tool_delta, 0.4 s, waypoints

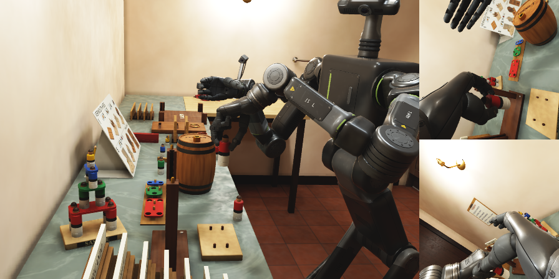R 45 168 1152, 9 -8 -99, -99 -7 -9, 96, tips 15 -12 123, 21 106 124, 4 106 125, -13 107 122, -28 104 102. L 58 301 995, -24 95 -21, 81 8 -58, 23, tips 16 -27 124, 24 -65 125, 6 -65 125, -10 -43 56, -22 -41 51. Base. Camera 602, 1 28 96, 100 -5 0

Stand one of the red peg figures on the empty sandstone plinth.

R500501498500500500500 L501498500500500500485t502487497i499505499m500507498r500500500l501501501 B483563553
